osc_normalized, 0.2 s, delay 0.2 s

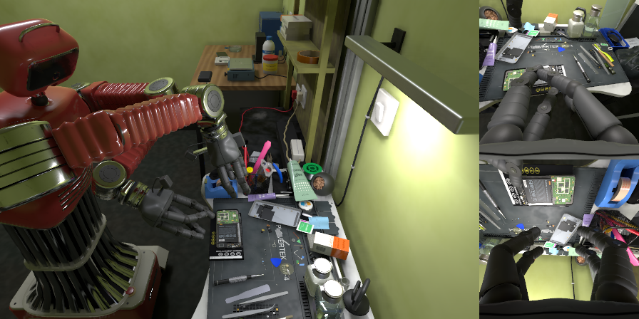R 649 -142 150, 33 2 -95, -8 100 -1, 56, tips 19 -36 147, 18 36 147, -18 36 147, -18 -36 147. L 553 -237 87, 85 -15 -50, -15 -99 5, 0, tips 18 -26 136, 18 -34 156, -18 -6 155, -18 9 156. Camera 652 -708 618, 0 82 -57, 100 0 0

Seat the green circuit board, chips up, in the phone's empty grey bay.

[0.000, 0.000, 0.000, 0.000, 0.000, 0.000, 0.10, 0.000, 0.000, 0.000, 0.000, 0.000, 0.000, 0.000, 0.000, 0.000, 0.000, 0.000, 0.000, -0.039, 0.015, 0.025, 0.000, 0.000, 0.000, 1.00, 0.000, 0.000, 0.000, 0.000, -0.006, 0.000, 0.000, 0.009, 0.002, 0.000, 0.000, 0.000]
